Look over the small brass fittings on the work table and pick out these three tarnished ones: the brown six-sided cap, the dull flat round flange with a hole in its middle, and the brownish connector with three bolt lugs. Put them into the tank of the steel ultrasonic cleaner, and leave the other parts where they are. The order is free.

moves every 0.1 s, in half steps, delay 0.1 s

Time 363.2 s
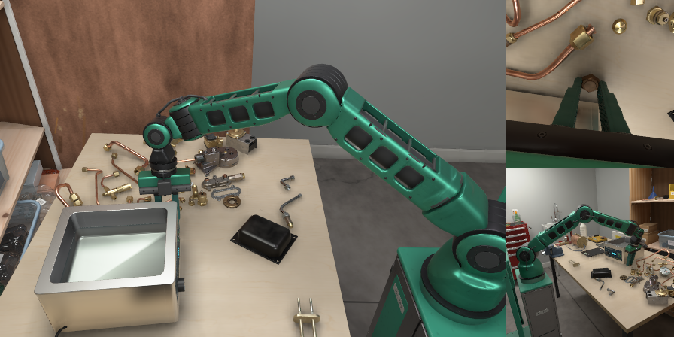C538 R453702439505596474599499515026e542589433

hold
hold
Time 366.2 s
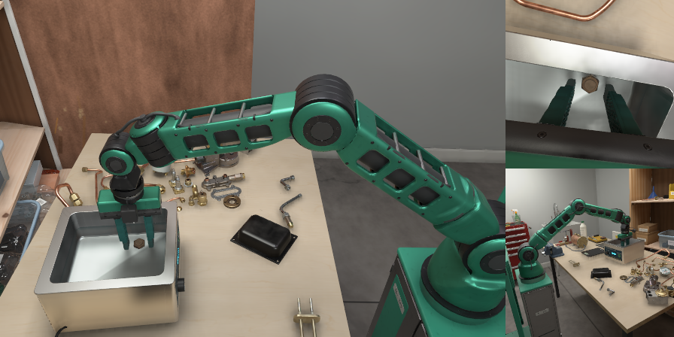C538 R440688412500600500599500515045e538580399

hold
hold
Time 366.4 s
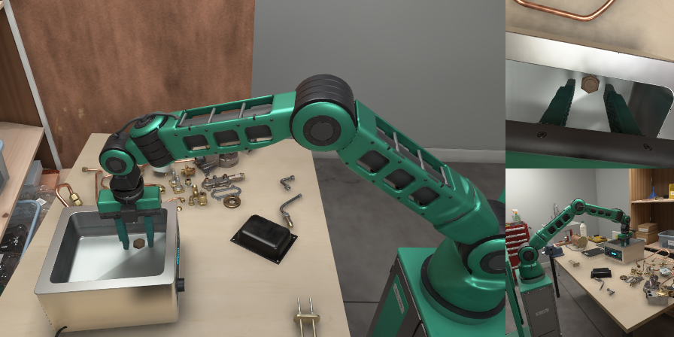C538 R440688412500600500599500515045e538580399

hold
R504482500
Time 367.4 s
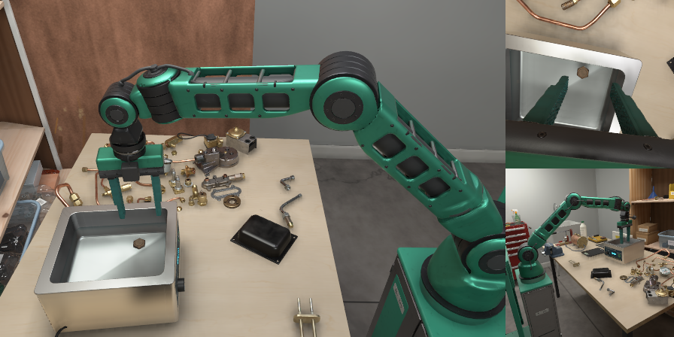C538 R445661417500600500599500516069e546571401

R577484581500496500500
R581502585500496500500
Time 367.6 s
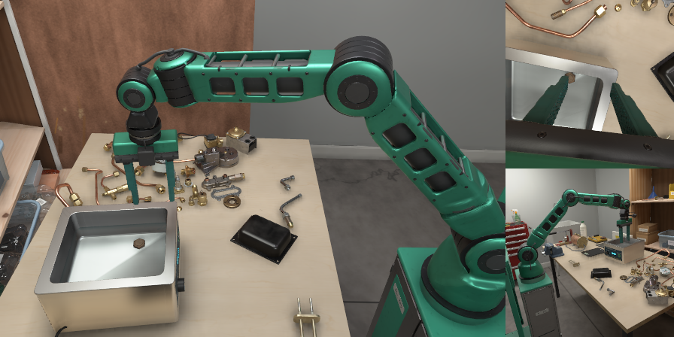C538 R452658425499600500598501518069e552565404

R579512581500494500500
R579520581
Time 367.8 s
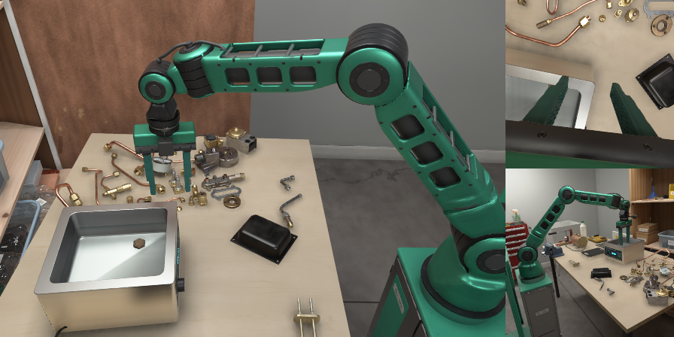C538 R460658434499600500598501519069e557560406

R577526581500496498500
R579530583500496498500
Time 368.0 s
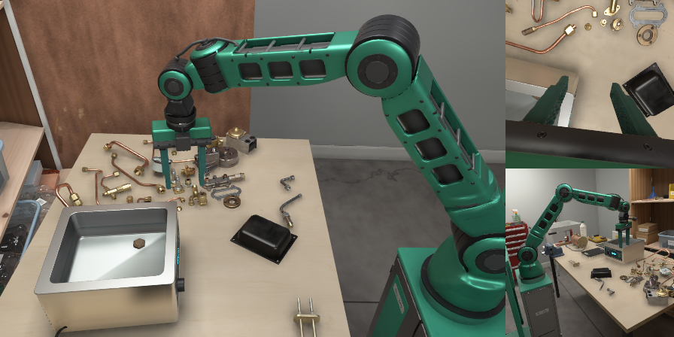C538 R468661443499600500598501521069e561557407

R575536579500496500500
R573546577500496500500e493514530
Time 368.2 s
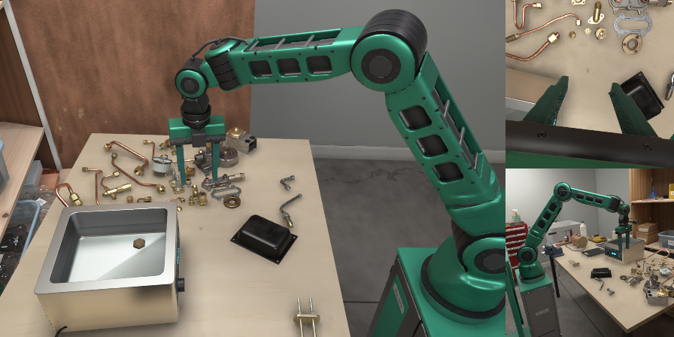C538 R473663449500600500597500522069e564556409

R569556575500496500500e485520531
R563566567502496500500e475526531
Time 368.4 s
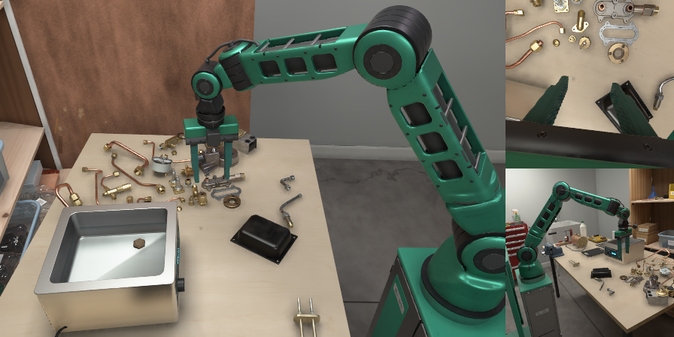C538 R482670459499600499597501524069e566555411

R556574558
R544580544
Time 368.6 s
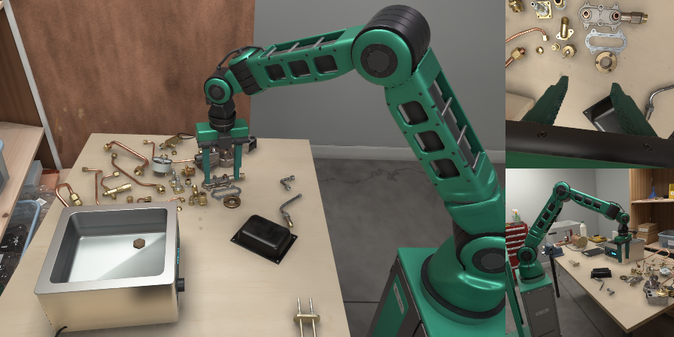C538 R488677465499600500597501525069e566556414

R533580531500498500500
R519568519
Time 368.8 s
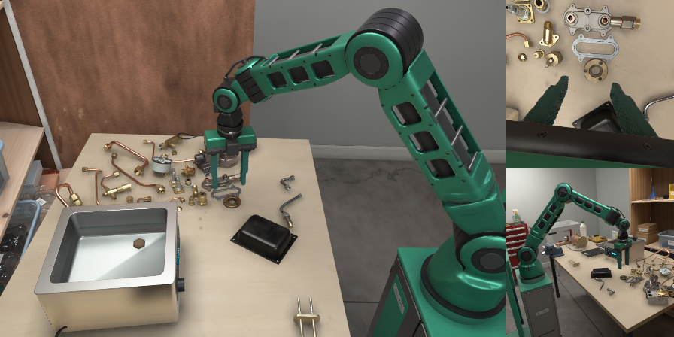C538 R492686470499600500597501526069e564558417

R512556512
R506540504
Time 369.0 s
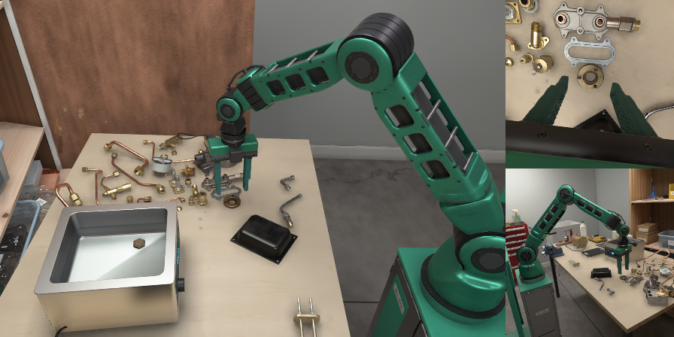C538 R494691471500600500596501526069e561560418

R506526502
R502512500
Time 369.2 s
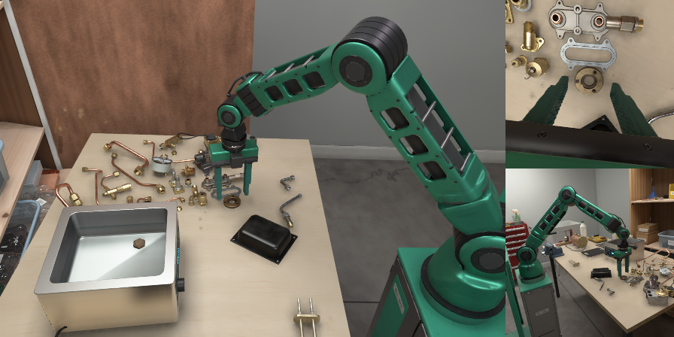C538 R494697472499600500596501526069e559562419

hold
hold
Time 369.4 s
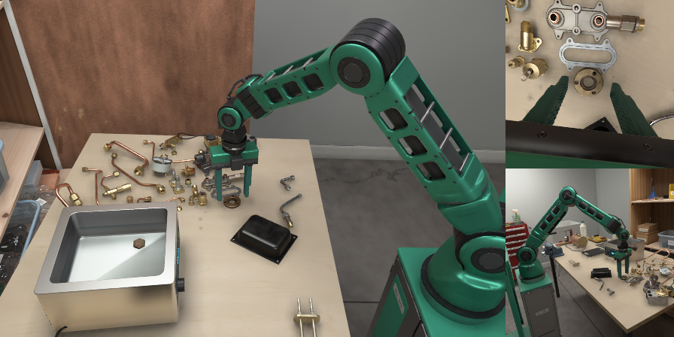C538 R494698472499600500596501526069e559563420

hold
R502510498500492498500
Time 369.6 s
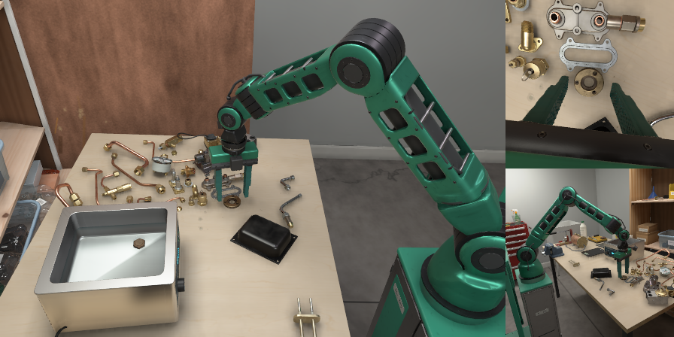C538 R494698472499600500596501526069e559563419

R500522496500484498500
R500524496500486498500
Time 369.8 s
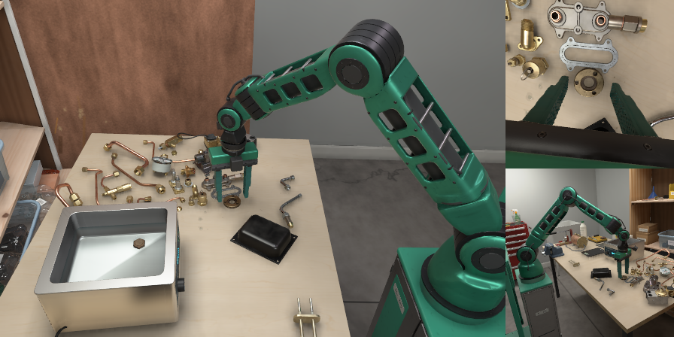C538 R494700472500600500595500530069e558563419

R502514500
R502508500
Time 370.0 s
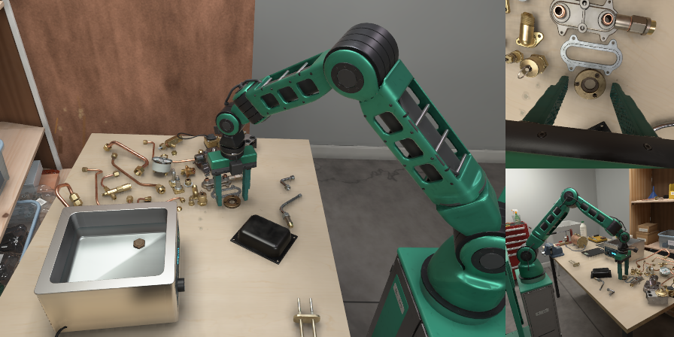C538 R494702471501600500594499534069e556565419

hold
R502498500
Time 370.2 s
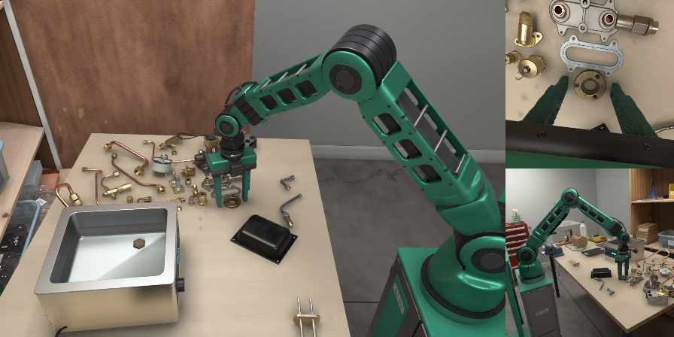C538 R494703471501600500594499534069e555566419

R502498500500498500460
R502498500500498500460
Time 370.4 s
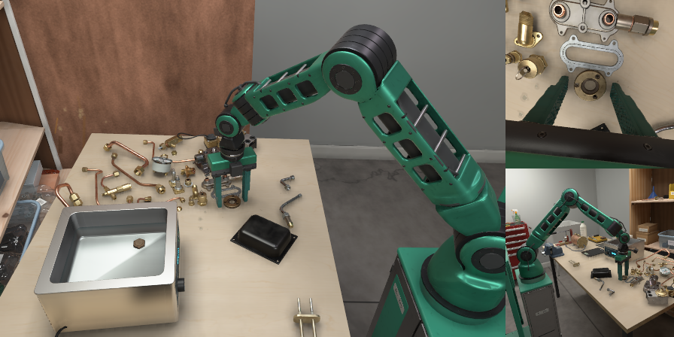C538 R494703471501600500594499534069e555566419

R502498500500500500460
hold
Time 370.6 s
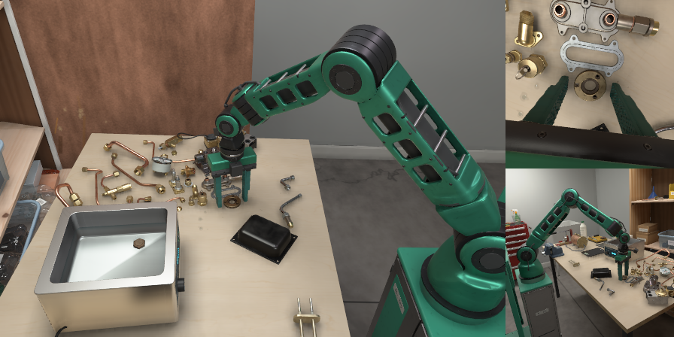C538 R494703471501600500594499535069e555566419

hold
R502498500500500500490
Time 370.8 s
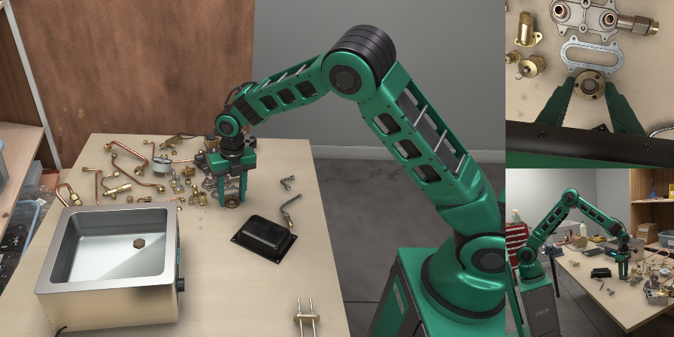C538 R494703471501600500594499534052e555566419

R502498500500500500490
R502498500500500502490
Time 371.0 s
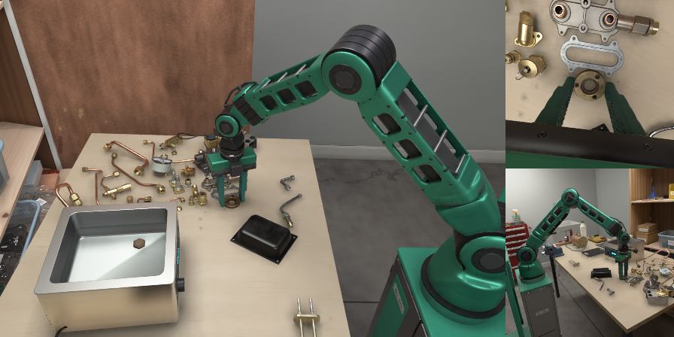C538 R494703471501600500594499534052e555566419

hold
hold
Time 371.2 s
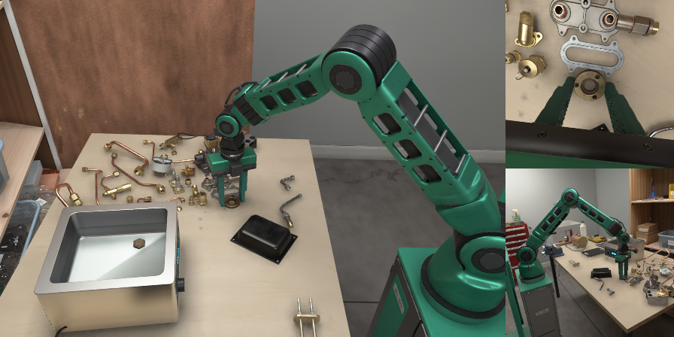C538 R494703471500600500594500534052e555566419

hold
hold
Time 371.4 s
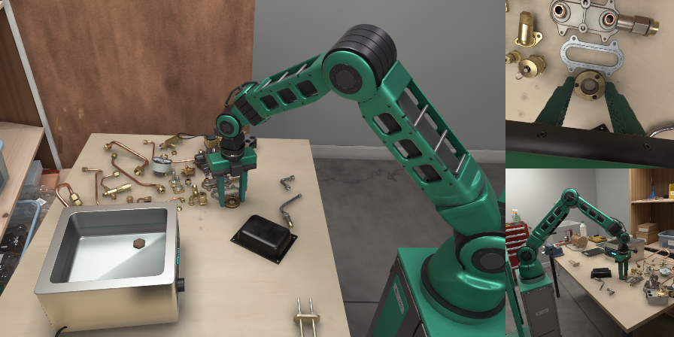C538 R494703471500600500594500534052e556566420

hold
R502482500
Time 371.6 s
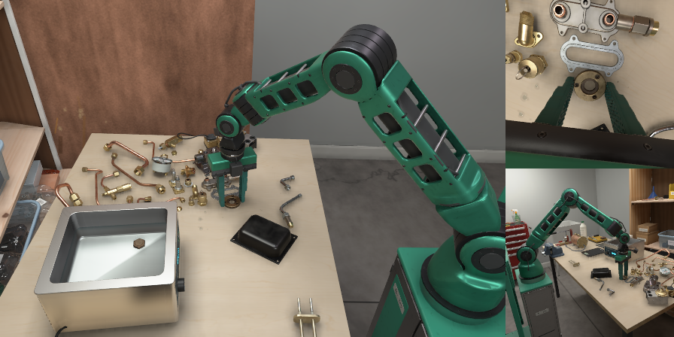C538 R494703471500600500594500534052e556566420

R502464500
R500438498
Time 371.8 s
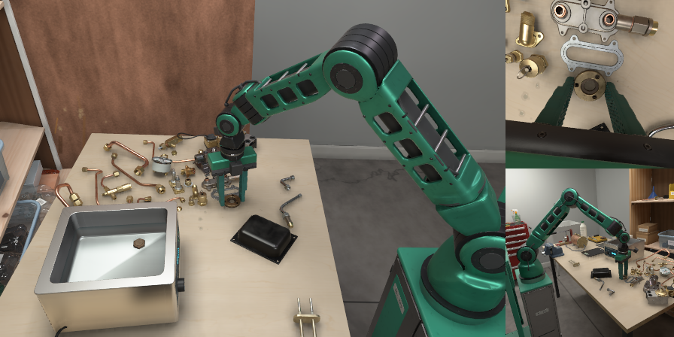C538 R494702471500600500594500534052e556565419

R496422494
R491404484
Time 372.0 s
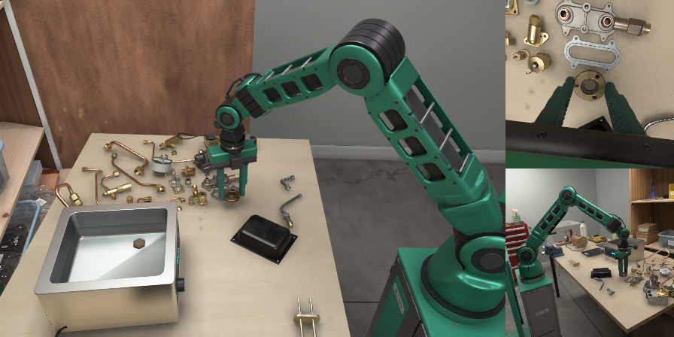C538 R494697471500600500594500534052e558563418

R483398471
R472402457
